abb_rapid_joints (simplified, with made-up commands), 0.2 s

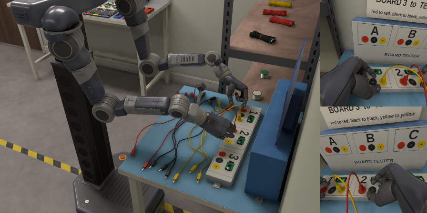R joints -25 22 16 77 14 -45 30, 612 -5 71, 21 64 -74, 97 -25 5, 9, tips 15 30 124, 15 64 125, 6 43 72, -10 41 64, -22 39 58. L joints 2 19 8 80 35 -54 8, 606 147 69, 21 -65 -73, -97 -25 -6, 8, tips 15 -30 124, 15 -64 125, 6 -43 72, -10 -41 65, -21 -39 58. Torso joints 612. Base. Camera 850 -964 896, -39 70 -59, 89 45 -5
T_ROB_R: MoveAbsJ [-25.0,22.1,16.3,76.8,13.9,-44.9,30.0], v10, fine, tool0;
T_ROB_R: g_MoveTo 9.0;
T_ROB_R: Set_thumb [14.9,29.6,124.1];
T_ROB_R: Set_index [15.2,63.7,125.1];
T_ROB_R: Set_middle [6.2,43.4,72.3];
T_ROB_R: Set_ring [-9.8,40.6,63.8];
T_ROB_R: Set_little [-21.6,39.5,58.0];
T_ROB_L: MoveAbsJ [2.2,18.8,8.0,79.6,35.3,-53.6,7.8], v10, fine, tool0;
T_ROB_L: g_MoveTo 8.4;
T_ROB_L: Set_thumb [15.4,-30.2,124.3];
T_ROB_L: Set_index [15.4,-63.7,125.3];
T_ROB_L: Set_middle [6.1,-43.4,71.9];
T_ROB_L: Set_ring [-9.6,-40.8,64.7];
T_ROB_L: Set_little [-21.4,-39.1,58.2];
Set_torso [612.1];
Set_base [0.0,0.0,0.0];

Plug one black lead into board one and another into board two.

T_ROB_R: MoveAbsJ [-23.4,21.2,15.6,83.1,8.4,-53.6,28.2], v200, fine, tool0;
T_ROB_R: g_MoveTo 8.8;
T_ROB_R: Set_thumb [15.3,29.0,124.1];
T_ROB_R: Set_index [15.0,63.4,125.0];
T_ROB_R: Set_middle [6.2,43.4,74.3];
T_ROB_R: Set_ring [-9.8,40.6,65.3];
T_ROB_R: Set_little [-21.3,39.7,58.0];
T_ROB_L: MoveAbsJ [2.4,17.1,6.6,87.1,26.4,-59.3,9.8], v150, fine, tool0;
T_ROB_L: g_MoveTo 8.6;
T_ROB_L: Set_thumb [15.0,-29.3,124.3];
T_ROB_L: Set_index [14.6,-63.9,125.2];
T_ROB_L: Set_middle [6.1,-43.4,73.9];
T_ROB_L: Set_ring [-9.6,-40.0,66.2];
T_ROB_L: Set_little [-21.4,-39.1,59.5];
Set_base [-0.2,0.1,0.0];
